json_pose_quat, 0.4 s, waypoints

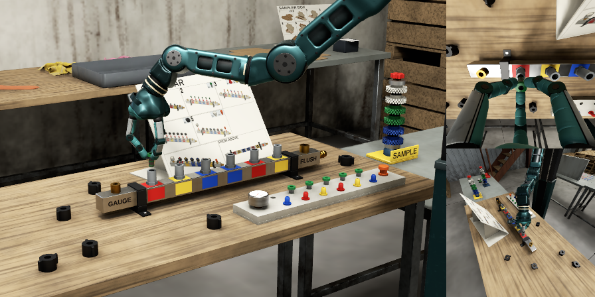R 597 256 141, 0 0 -100, -74 -67 0, 15, tips 0 -15 152, 14 8 152, -15 8 152. Base. Camera -575 1468 647, 59 -76 -28, -79 -62 0
{"arm": {"position": [0.597, 0.256, 0.141], "rotation": [0.000, 0.914, -0.405, 0.000], "gripper": 0.015, "thumb": [0.000, -0.015, 0.152], "index": [0.014, 0.008, 0.152], "middle": [-0.015, 0.008, 0.152]}, "base": [0.000, 0.000, 0.000]}

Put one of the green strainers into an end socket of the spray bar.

{"arm": {"position": [0.596, 0.257, 0.132], "gripper": 0.000, "thumb": [0.000, -0.007, 0.149], "index": [0.004, 0.003, 0.147], "middle": [-0.005, 0.003, 0.147]}}
